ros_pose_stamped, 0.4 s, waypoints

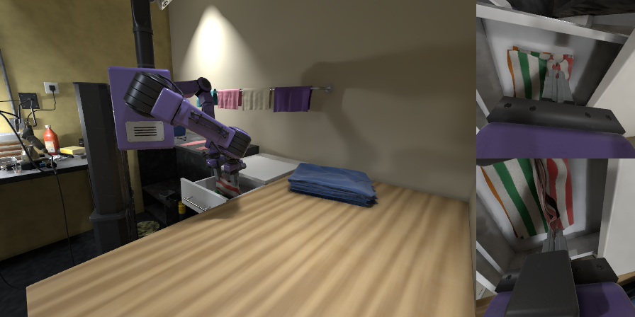R 431 118 811, 12 12 -99, 88 45 16, 5. L 368 236 808, 16 3 -99, 88 45 16, 5. Base. Camera 134 -901 1230, 28 92 -26, 96 -29 1
right_pose: {position: {x: 0.4308, y: 0.1181, z: 0.8109}, orientation: {x: 0.516, y: 0.852, z: 0.083, w: 0.019}}
right_gripper: {position: 0.0053}
left_pose: {position: {x: 0.3681, y: 0.2364, z: 0.8080}, orientation: {x: 0.521, y: 0.850, z: 0.054, w: 0.061}}
left_gripper: {position: 0.0047}
base: {forward: 0.0000, left: 0.0000, turn_left: 0.000}

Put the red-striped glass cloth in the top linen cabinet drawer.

right_pose: {position: {x: 0.3894, y: 0.0941, z: 0.7739}, orientation: {x: 0.518, y: 0.851, z: 0.086, w: 0.021}}
right_gripper: {position: 0.0000}
left_pose: {position: {x: 0.3271, y: 0.2142, z: 0.7721}, orientation: {x: 0.522, y: 0.848, z: 0.059, w: 0.065}}
left_gripper: {position: 0.0002}
